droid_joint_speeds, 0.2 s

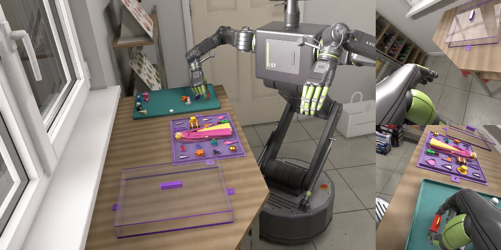R joints 102 129 -113 131 109 -61 -30, 204 -357 24, -16 27 -95, 87 50 0, 17, tips 15 25 125, 15 70 125, 6 44 73, -10 41 64, -21 39 59. L joints 102 67 -72 116 79 -89 47, 453 288 242, 0 0 -100, -100 0 0, 96, tips 15 12 123, 21 -106 124, 4 -106 125, -13 -107 122, -28 -104 102. Torso joints 302. Base. Camera 1428 668 762, -62 -61 -49, -65 75 -11

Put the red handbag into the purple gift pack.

[0.08, 0.02, 0.07, 0.01, 0.02, -0.12, 0.06, 0.99, 0.000, 0.014, -0.006, 0.000, -0.014, -0.006, 0.000, 0.000, -0.009, 0.000, 0.000, -0.006, 0.004, 0.000, -0.006, -0.01, 0.01, -0.01, 0.01, -0.01, 0.01, 0.01, 0.00, 0.000, 0.000, 0.000, 0.000, 0.000, 0.000, 0.000, 0.000, 0.000, 0.000, 0.000, 0.000, 0.000, 0.000, 0.000, 0.007, 0.000, 0.000, 0.00]
